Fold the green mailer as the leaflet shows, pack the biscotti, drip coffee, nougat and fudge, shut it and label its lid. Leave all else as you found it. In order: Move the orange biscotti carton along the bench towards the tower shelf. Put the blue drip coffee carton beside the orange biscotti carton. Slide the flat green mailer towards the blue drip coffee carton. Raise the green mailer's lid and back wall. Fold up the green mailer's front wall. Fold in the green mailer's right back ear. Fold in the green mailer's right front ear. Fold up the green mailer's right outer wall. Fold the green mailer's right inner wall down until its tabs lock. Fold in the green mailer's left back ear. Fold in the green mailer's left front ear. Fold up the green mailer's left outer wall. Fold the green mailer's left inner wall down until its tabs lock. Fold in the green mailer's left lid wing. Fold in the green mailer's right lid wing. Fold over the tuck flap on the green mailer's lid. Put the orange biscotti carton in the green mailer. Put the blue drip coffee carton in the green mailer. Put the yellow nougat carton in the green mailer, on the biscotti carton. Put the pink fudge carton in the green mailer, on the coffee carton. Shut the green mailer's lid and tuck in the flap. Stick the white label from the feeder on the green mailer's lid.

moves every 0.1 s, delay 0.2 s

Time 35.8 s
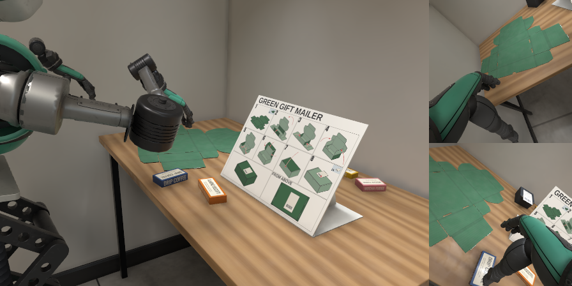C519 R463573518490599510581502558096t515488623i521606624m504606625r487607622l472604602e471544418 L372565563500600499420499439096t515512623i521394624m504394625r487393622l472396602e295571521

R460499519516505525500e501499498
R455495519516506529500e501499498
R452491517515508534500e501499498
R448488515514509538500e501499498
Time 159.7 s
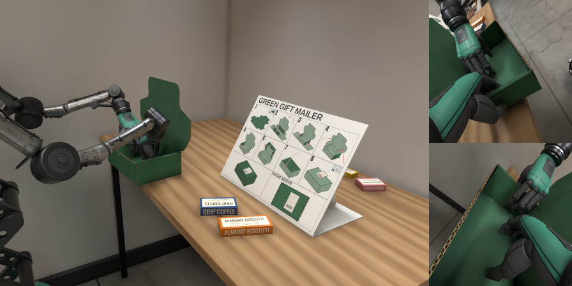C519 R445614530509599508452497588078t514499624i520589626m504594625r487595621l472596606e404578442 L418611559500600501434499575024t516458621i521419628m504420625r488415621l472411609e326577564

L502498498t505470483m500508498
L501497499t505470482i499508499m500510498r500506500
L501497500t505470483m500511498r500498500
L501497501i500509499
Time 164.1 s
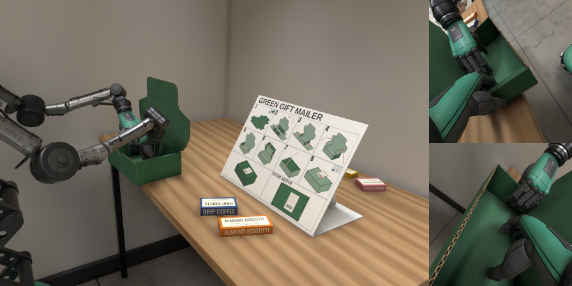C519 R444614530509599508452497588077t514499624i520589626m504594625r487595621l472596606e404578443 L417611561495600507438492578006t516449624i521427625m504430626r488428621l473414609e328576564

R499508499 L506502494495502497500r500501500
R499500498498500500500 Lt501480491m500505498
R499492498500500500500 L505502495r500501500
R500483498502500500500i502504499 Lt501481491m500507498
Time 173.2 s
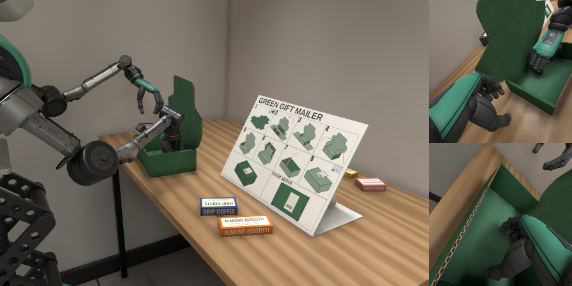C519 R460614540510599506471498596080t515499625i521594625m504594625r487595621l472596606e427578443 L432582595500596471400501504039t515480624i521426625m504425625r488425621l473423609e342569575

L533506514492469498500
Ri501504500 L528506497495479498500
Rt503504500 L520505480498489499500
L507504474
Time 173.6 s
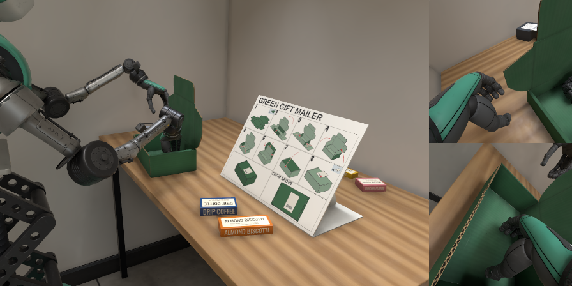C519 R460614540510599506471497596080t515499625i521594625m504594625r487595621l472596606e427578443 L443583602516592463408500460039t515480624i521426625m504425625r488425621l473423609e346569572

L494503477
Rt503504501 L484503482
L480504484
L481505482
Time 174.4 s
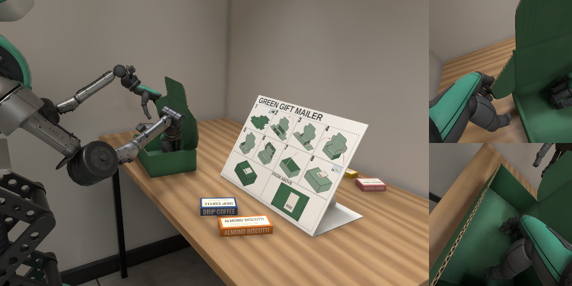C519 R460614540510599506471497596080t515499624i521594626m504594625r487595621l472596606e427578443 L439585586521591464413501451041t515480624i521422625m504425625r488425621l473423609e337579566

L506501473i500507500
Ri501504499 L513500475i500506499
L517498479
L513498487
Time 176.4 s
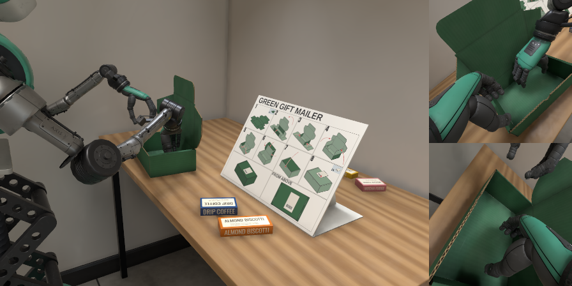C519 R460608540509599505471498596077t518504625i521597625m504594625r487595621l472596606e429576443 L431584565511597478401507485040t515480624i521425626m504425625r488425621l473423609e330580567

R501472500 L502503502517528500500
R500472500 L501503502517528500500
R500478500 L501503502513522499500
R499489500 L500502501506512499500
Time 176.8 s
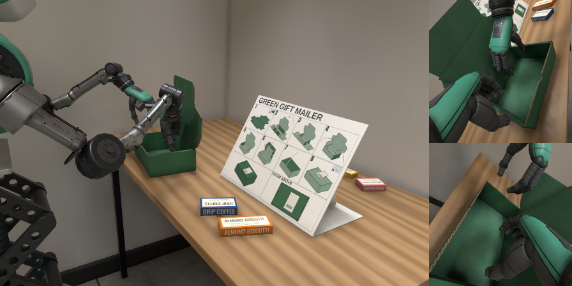C519 R460595540509599505471498596079t515500624i521594625m504594625r487595621l472596606e432573444 L432585567506600501405506531040t515480624i521425626m504425625r488425621l473423609e332575572

hold
R500500500
hold
R501499497500502501500t500503500i500496500m500497500r500497500l501490503 L501501498t500503500i500498500m500498500r500498500l500498500
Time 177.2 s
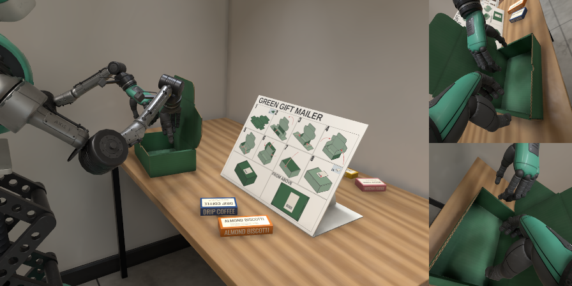C519 R460589540509599505471498596079t515500624i521594625m504594625r487595621l472596606e433571445 L432586568508599511414502551040t515480624i521425626m504425625r488425621l473423609e333573574

R507496483500512505500t500509500i500490500m500491500r500491500l501484503 L507505490t500508500i500493500m500492500r500493500l500494500
R514493466501523509500t500513500i500487500m500488500r500488500l500483502 L514510481t500510500i500491500m500490500r500491500l500493500
R518491455502529512500t500512500i500487500m500488500r500488500l500493500 L518513475m500493500
R518490453502531513500t500511500i500489500m500488500r500488500l500496500 L518514475501499500500l500496500
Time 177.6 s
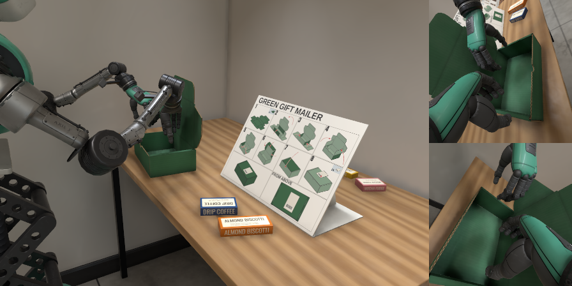C519 R461588538507600504477497597072t515503624i521590625m504591625r487591621l473587609e433572443 L433586567508599511414502550045t515483624i521423626m504423626r488422622l473420609e334573573

R518490455501531513500t500503500i500495500m500495500r500495500 L516517479l500497500
R518490456501531513500t500503500i500497500m500495500r500496500 L512521484
R519491458501530513500t500503500r500498500 L507526490
R520493462502530512500t500504500i500497500m500498500 L503528496
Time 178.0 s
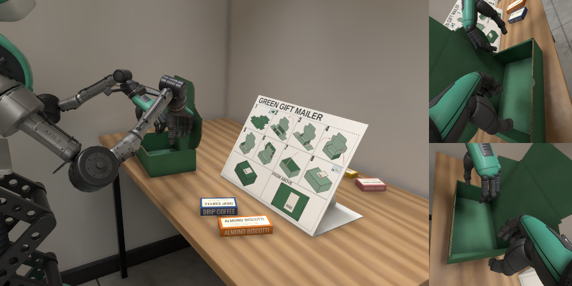C519 R468584519491599508519494598045t515516624i521576625m504577625r487577621l473578609e431577429 L440592557508599512413501550059t515490624i521416626m504416625r488416621l472414609e340576569

R524496475503531510500t500501500i500499500 L500530499
R529499487504532509500t500504500i500498500m500499500e493506501 L500529500
R533502500505532507500t499500500i500501500m499500500 L500527500
R534505508506531505500m500501500 L500523501
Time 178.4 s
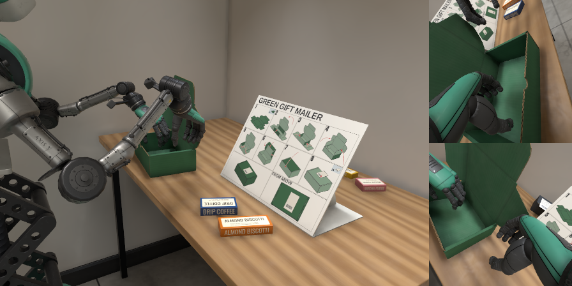C519 R475581506480597516555497584040t515519624i521574625m504574625r487575622l473577609e428579420 L442602555508599512413501550059t515491624i521416626m504416625r488416621l472413609e339579566

R529506516506529504500t500499500m500501500 L499519501
R520505522505525503500 L499516500
R505503528503515501500 L500514500
R491502529501506500500 L500513500
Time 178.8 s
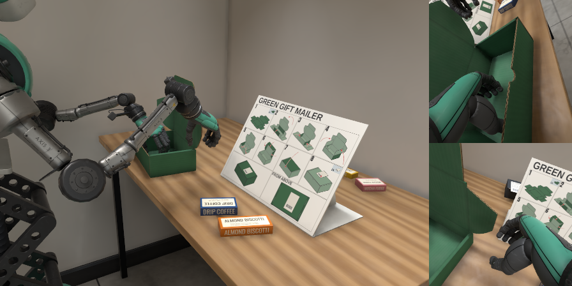C519 R490582507481592535588500548040t515519624i521574625m504575625r487575622l473577609e427581425 L442613555508599512413501550059t515491624i521416626m504416625r488416621l472413609e337581564

R481501517 L499514501t501499500
R477502503 Li500498500
R476504495
R475504495 Li501497500
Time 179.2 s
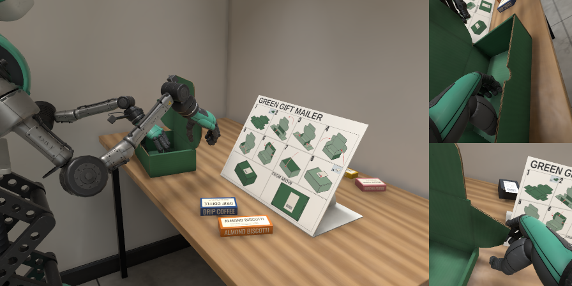C519 R488583517485591540593500536040t515519624i521574625m504575625r487575622l473577609e425582432 L442615554509599512413502549060t514492624i520417625m504416625r488416621l472413609e337581563

R474504499 Lt502498501
R474505504i500497500 Lt502497501i501496500
R475504511i500495500
R477503516i500495500 Lt502497501
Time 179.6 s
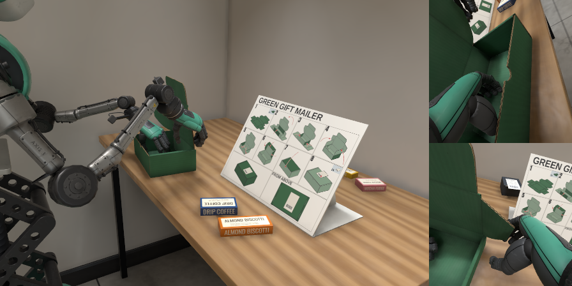C519 R478584514486591540594499535042t515519624i521578625m504575625r487575622l473577609e419586427 L442615554509599512413502549060t514492624i521418625m504416625r488416621l472413609e337581564

R480502521i500495500 Li501495501
R484501525 Lt503497501
R490499528 Lt503497500
R495497527i501497499e509494516
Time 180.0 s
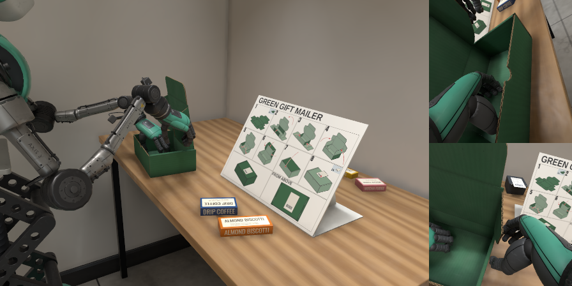C519 R468585518486591540594499535041t515519624i520576626m504575625r487575622l473577609e416588429 L442615554508599512413501549060t514492625i521417625m504416625r488416621l472413609e337581564

R499498519e509494509 Lt503497500i501495500
Ri501500500 Lt503497500i501495500
R502501503500500500500
Ri501502501 Li501494500
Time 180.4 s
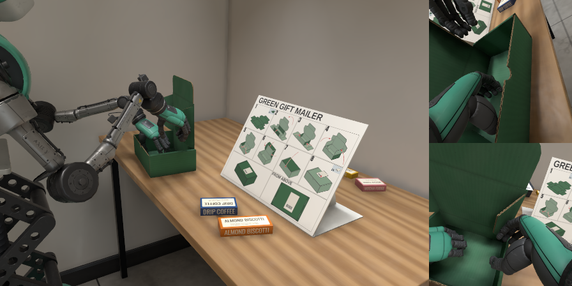C519 R464584528485591539593500536038t515519624i521571625m504575625r487575622l473577609e418587435 L442615555509599512413502549060t515491624i521417626m504416625r488416621l472413609e337581564

Ri501502500
R502498492t500495500i501508500m500505500r500505500l500505500
R502494474t500490500i501515500m500509500r500510500l500508500
R503488460499499500500i501516500 Li500494500
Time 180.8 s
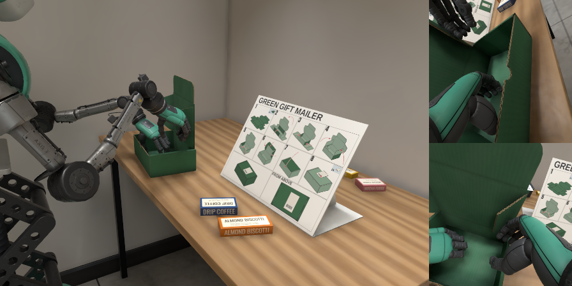C519 R464584528485591540593500536039t515519624i521572625m504575625r487575622l473577609e418586435 L442615555509599512413502549060t515491624i521416625m504416625r488416621l472413609e337581564

R504484455498498499500i500512500m500505500l500505500
R507472464494493494500i500505500
R511457478489486488500i499497500
R514443492485481483500i499495500
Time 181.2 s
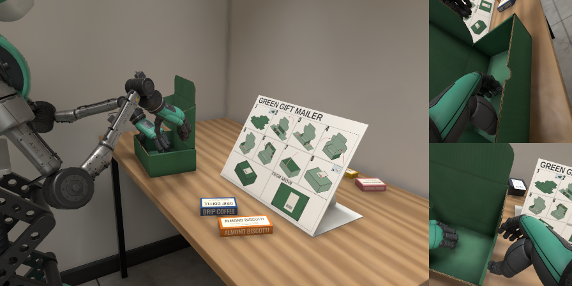C519 R465579514486591539593499536061t515510624i522588625m504584625r487584622l472585610e418587426 L442615555509599512413502549060t515491624i521416625m504416625r488416621l472413609e337581564

R515439500483479482500 Lt504497501
R516441510485481484500i500498500
R517445523489486488500
R516451537493491493500
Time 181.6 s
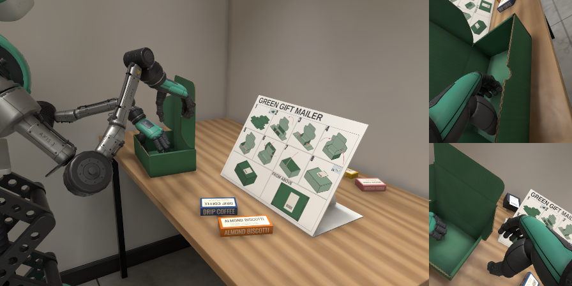C519 R469562508497597523583489554061t515509624i521586625m504584625r487585622l472587610e433575427 L442615555509599512413502550060t515491624i521416625m504416625r488416621l472413609e337581564

R515457547
R516464553
R518471555501500499500e506457538
R522481553e507454525
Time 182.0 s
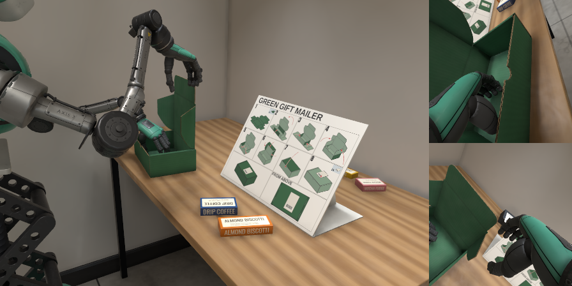C519 R475540517509599509570487570060t515509624i521585625m504584625r487585622l472587610e443557443 L442615555509599512413501550060t515491625i521415625m504416625r488416621l472413609e337581564

R526491551501501499500e505454517 Lt504497500
R529500549e499460520 Li500497500
R530503548e491467529
R523512541e488481528
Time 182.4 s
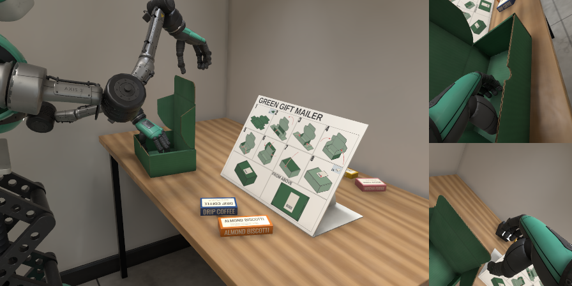C519 R482529541510599508570487571060t515509624i521585625m504584625r487585622l472587610e446538456 L442615555509599512413501550061t515491625i521414625m504416625r488416621l472413609e337581564

R511523530 Li500498500
R501533518
R495537508 L499514500
R487531501 Li500499500
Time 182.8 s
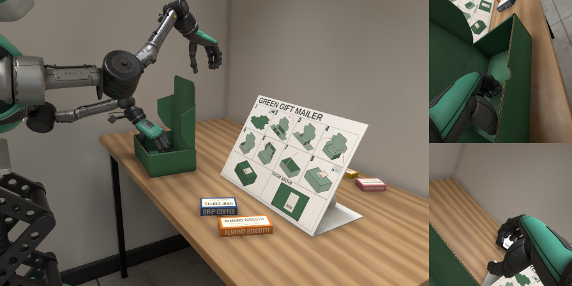C519 R490532557510599508570487570060t515509624i521585625m504584625r487585622l472587610e442528466 L442615555509599512413502550061t515491624i521414625m504416625r488416621l472413609e337581564

R479520494
R474511490 Li501499500
R472507488 Lt504496501
R471506488500500500500 Li501500500
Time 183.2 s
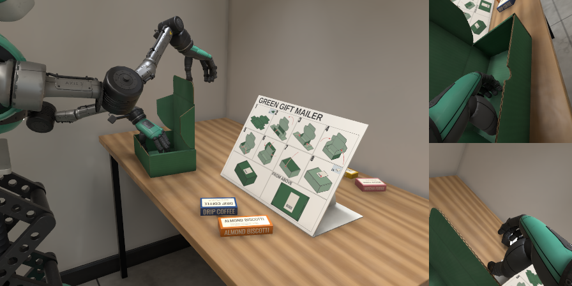C519 R484543557511599510570486570060t515509624i521585625m504584625r487585622l472587610e442538463 L442615555509599512413502550061t515491624i521414625m504416625r488416621l472413609e337581564

R471506488 Lt505496501
R472509489500500500500t500499500
R474513489500500500500
R475518490501500500500e500517485 Lt504495501i500501501
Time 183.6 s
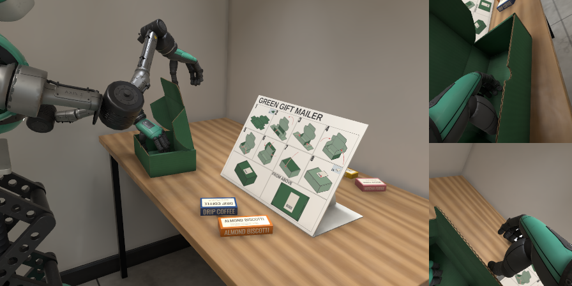C519 R472546552512599510570484570059t515510624i521585625m504584625r487585622l472587610e443546457 L442615555508599513413501549061t515491625i521414625m504416625r488416621l472413609e337581564

R476523490501500500500t501495500
R480527492501500499500t502493500 Lt504495500
R485532494t502490500 Lt502496500i500502500m500501500
R494536498500500499500t504485501 Lt501490499i500505499m500503499
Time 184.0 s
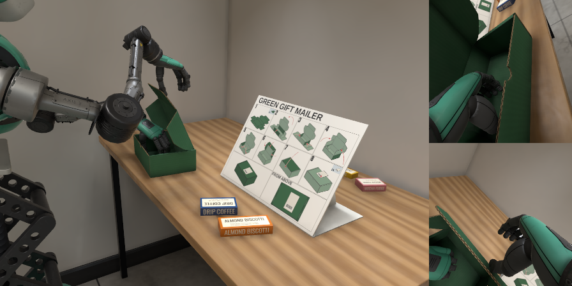C519 R462551547513598513570482569054t513516624i521585625m504584625r487585622l472587610e443553451 L442615555509599512413501549061t515491625i521415626m504416625r488416621l472413609e337581564

R504536503501500499500t504483501e491521490 Lt501483498i500509499m500504499
R510528505501500499500t503485500 Lt502484499
R509517504 Lt502488499i500507500m501500500
Rt501498500 Lt502494500i500504500m500498500
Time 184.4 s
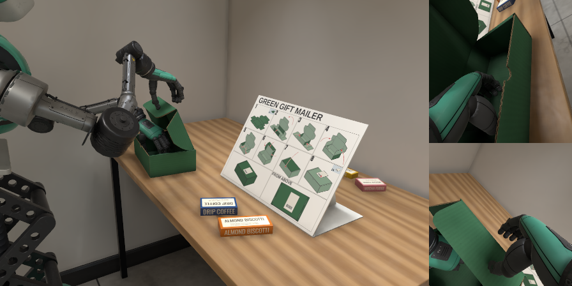C519 R458560545514598514569480569058t515511624i521585625m504584625r487585622l472587610e441560447 L442615554509599512413501549060t514491624i521415625m504418625r488416621l472413609e337581564

Rt500502500 Lt502498501i500501501
Rt499504501 Lt502501501
Rt499506501 Lt502502501i501499501m500499501
R507501504t498506501i500496500m500496500r500496500l500497500 Lt502503500
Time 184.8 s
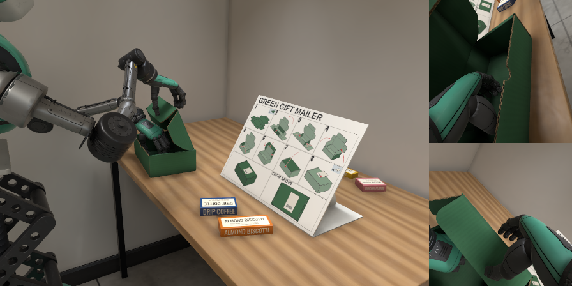C519 R459565546515598514569479569069t517501624i521585625m504584625r487585622l472587610e440562446 L442615554509599512413502549051t514484624i520418625m504418625r488416621l472413609e337581564

R517494508498500502500t498511500i500495500m500495500r500495500l500496500 Lt502504500m500499500
R527489512496500504500t499512500i500495500m500495500r500495500 Lm500499500
R531493513496500505500t500502500i500499500m500499500r500497500l500497499 Li501497500
R530500513496500504500t501509499i500494499m500496499 Lt501504501
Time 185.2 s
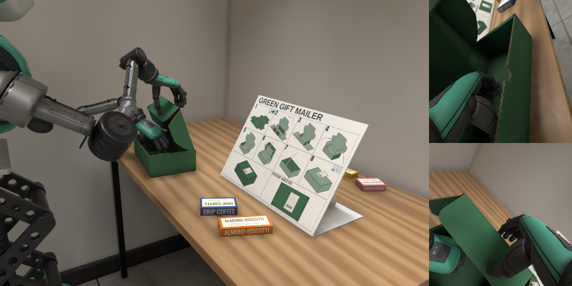C519 R461564546514598513569481569060t515506625i521581625m504581625r487582622l472584610e440561447 L442615554509599512413502549052t514485624i520419625m504417625r488416621l472413609e337581564

R529504513497500503500t501519498i500488499m500493499
R530505513497500503500t501530495i499484497m500491498
R530508514497500504500t501522496i499489498m500494499r500492500l500493500
R531510514496500504500t500512498i500491499m500494500r500489500l500489500
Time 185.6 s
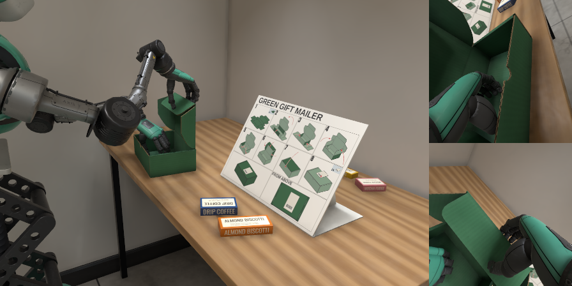C519 R472562551508599507570489570047t516513624i521575625m504576625r487579622l472581609e441554455 L442615554509599512413502549052t514485624i521419625m504416625r488416621l472413609e337581564

R531511514496500504500t499499501i500497501m500498501r500489500l500489500
R528510513497500503500t499494501i500500501m500500501
R518507508t499494501
Rt498493501i500505501m500503501r500503500l500503500
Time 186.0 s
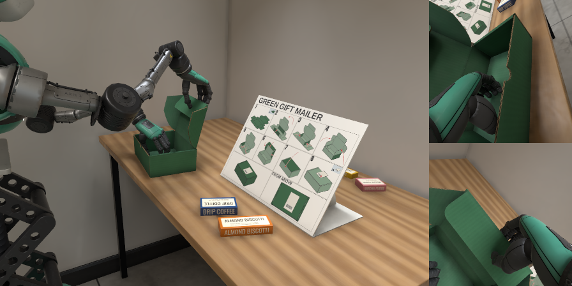C519 R483564556502600501571498571025t517528623i521566624m504568624r487569622l472571609e440546463 L442615554509599512413502549052t514485624i521419625m504416625r488416621l472413609e337581564

Rt498492501i501510501m500508501r500510500l500510500
Rt498492501r500510500
R502504501t498494501i500506500r500508500l500508500
Rm500502500
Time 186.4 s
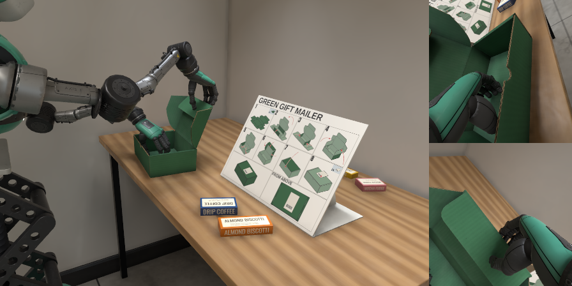C519 R487565558500600500571500571038t516519624i521572626m504572625r487570622l472572609e439543466 L442615554509599512413502549052t514485624i521419625m504416625r488416621l472413609e337581564

R502502501t498499500 L502501501500500500500
Rt498500500
Rt498501500
R500501500500500500500t498503500
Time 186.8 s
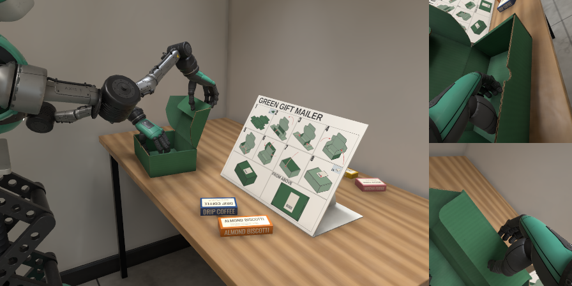C519 R487565558501600500571500571050t516512625i521578626m504578626r487578622l472580609e439543466 L442615554509599512413501549053t514486624i521418625m504416625r488416621l472413609e337581564

Rt498504499 L499502500
Rt498504499 Lt500503500
Rt498505499 L498506501
L497513501499501501500t501504500
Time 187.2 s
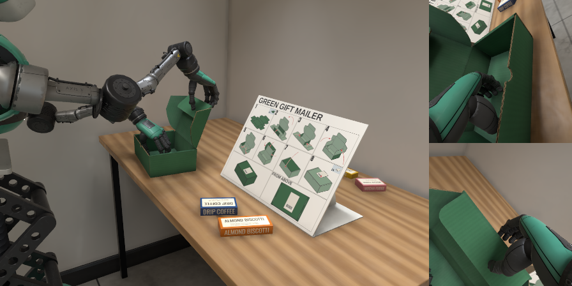C519 R487565559500600500571500571050t515512625i521578626m504578626r487578622l472580609e439542467 L443615554509599512413502549056t515488624i521416625m504416625r488416621l472413609e337581564

Rt499505500 L496515502t501505500
hold
L497515502t502506501
Lt503507501
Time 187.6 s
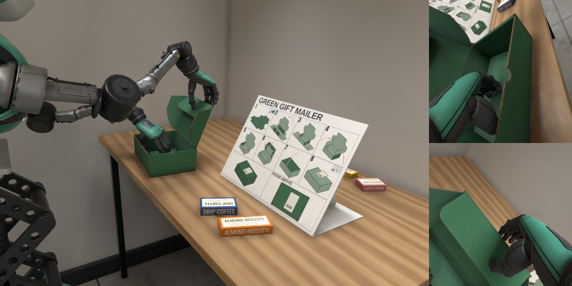C519 R487565558501600500571500571048t515515624i521578626m504578626r487578622l472580609e439542466 L443615554509599512413502550056t513487624i521416625m504416625r488416621l472413609e337581564

Rt499503500 L497515502499501501500t503508501
Lt504509501
Rt499503500
L501501501500500500500t504510501
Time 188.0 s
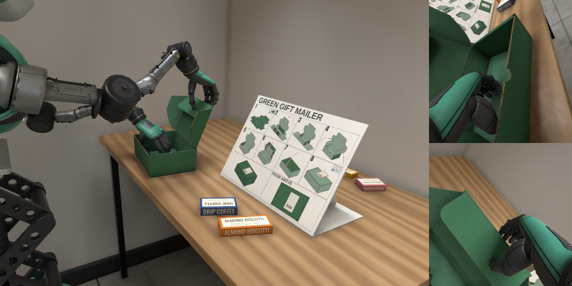C519 R487565558500600500571500571047t515516624i521578626m504578626r487578622l472580609e439543466 L443615554509599512413502550056t513487624i521416625m504416625r488416621l472413609e337581564

Lt505511500
R502502501
hold
Lt501502500
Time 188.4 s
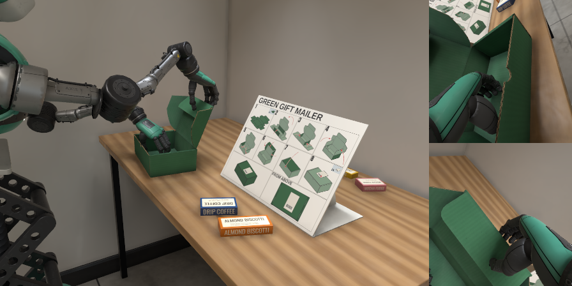C519 R487566558500600500571500571046t514516624i521578626m504578626r487578622l472580609e439543466 L443615554509599513413501550063t516494625i521416625m504416625r488416621l472413609e337581564

Rt500502500 L500500500t501500500
Lt500498500
Lt500497500
Rt501502500 Lt499496500
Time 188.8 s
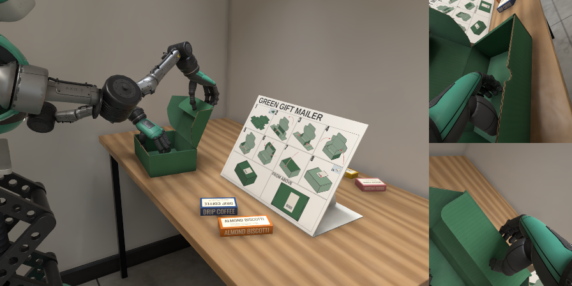C519 R487565558500600500571500571046t514516624i521578626m504578626r487578622l472580609e439543466 L443615555509599512413502550066t517497624i521416625m504416625r488416621l472413609e337581564

Lt499495500
R498500499t501496500i500505500m500505500r500505500l500505500 Lt499502500i500492500m500492500r500492500l500494499
R492496497t501489500i500511500m500511500r500511500l500511500 Lt499507500i500490500m500489500r500490500l500492498
R487491494t500484499i500513500m500513500r500513500l500512499 Lt499508500m500491500r500491500l500493498
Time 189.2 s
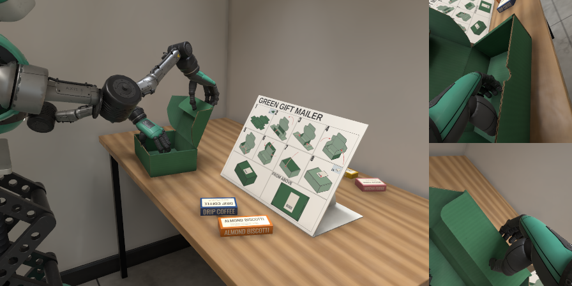C519 R487565558500600500571500571046t515516625i521578626m504578626r487578622l472580609e439543466 L443615554509599512413502550064t516495624i521416625m504416625r488415622l472413609e337581564

R485488493t500486499 Lt499507500
R484485493t499490499
R484481493
R484474492t498498500 L499496500499501500500t500498500
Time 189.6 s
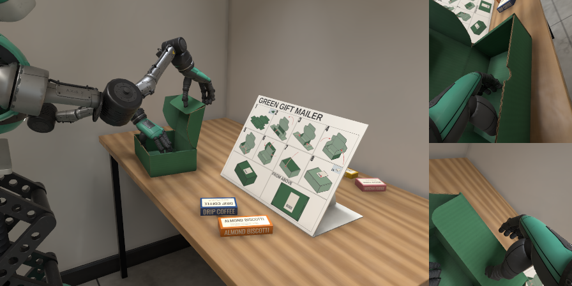C519 R482561556501600500571500571076t517500624i521591626m504591626r487591622l472593608e440544464 L443615555509599512413502550082t515503624i521406625m504406625r488405622l472405607e337581564

R485467491t498500500 L497490501499502500500t500497500
R488462487500499500500t499504501e508485494 L496481502502508498500t500497500
R493460480499498500500t500505501e510482489 L496474502505516496500
R502474469499495498500 L498470502507523494500
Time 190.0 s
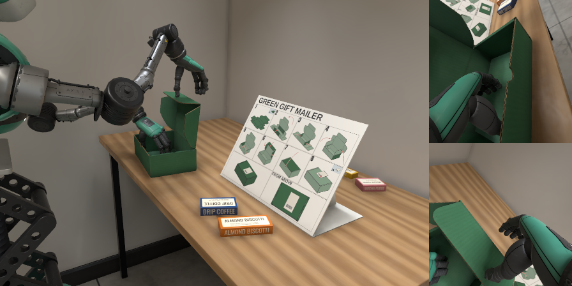C519 R476550552501600500571499571080t515497624i521591626m504592626r487592622l472593608e441543462 L442612555509599511415502552081t515502624i521406625m504406625r488405622l472405607e337581564

R512498458499491497500t500503500 L499469503507526493500
R519522449498488496500 L498471502507526493500
R522528446498487496500t500501500 L497470502507526493500
R522529446498487496500 L489469498506520494500
